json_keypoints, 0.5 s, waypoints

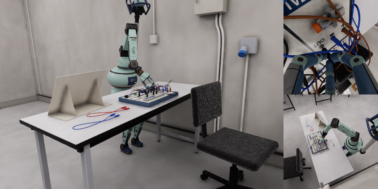R 489 -218 832, 57 37 -73, 60 42 68, 8, tips 0 -17 147, 9 2 144, -8 3 143. Base. Camera 1503 -1619 1174, -62 75 -23, 78 63 -3
{"arm": {"points": [420.0, -262.2, 920.0, 480.4, -223.7, 822.7, 497.0, -212.1, 841.5], "thumb": [0.0, -17.3, 146.6], "index": [9.1, 2.4, 143.7], "middle": [-8.3, 2.6, 143.3]}, "base": [0.0, 0.0, 0.000]}

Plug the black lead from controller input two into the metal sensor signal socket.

{"arm": {"points": [420.5, -262.6, 909.5, 483.1, -222.6, 814.8, 495.1, -214.2, 828.4], "thumb": [0.0, -17.7, 146.4], "index": [-1.4, 0.1, 138.2], "middle": [0.8, 1.2, 138.7]}, "base": [-0.2, 0.0, 0.000]}
